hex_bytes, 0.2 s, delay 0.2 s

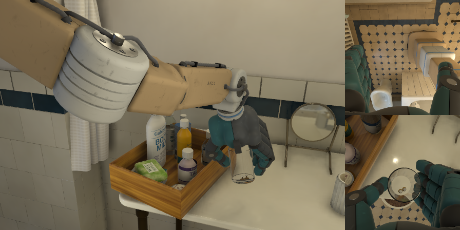R 181 450 747, 27 89 37, 96 -25 -10, 54, tips 0 -41 180, 43 39 183, 14 39 183, -14 39 183, -43 39 183. L -863 220 927, 0 100 0, 95 0 -31, 156, tips 0 97 180, 43 -93 183, 14 -93 183, -14 -93 183, -43 -93 183. Camera 600, 0 40 92, 100 0 0

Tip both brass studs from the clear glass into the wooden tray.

83F7B47D77B6768659BFB800800800800800800800800800800800800800800800800800800800800800000800800800800800800800800800800800800800800800
